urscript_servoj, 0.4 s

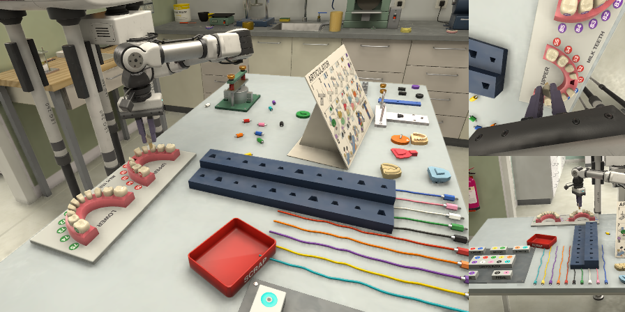R joints -10 102 76 130 -108 -94 119, 437 -292 126, 1 1 -100, -87 -49 -2, 15. Torso joints 616. Base. Camera 973 -930 531, -34 79 -52, 93 37 -5
servoj([-0.1830, 1.7733, 1.3193, 2.2632, -1.8802, -1.6459, 2.0847])
rq_move(221)
set_torso([0.616])
set_base([0.000, 0.000, 0.0000])

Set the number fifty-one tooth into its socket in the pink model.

servoj([-0.0615, 1.7607, 1.3358, 2.3792, -1.8720, -1.6032, 2.0646])
rq_move(255)
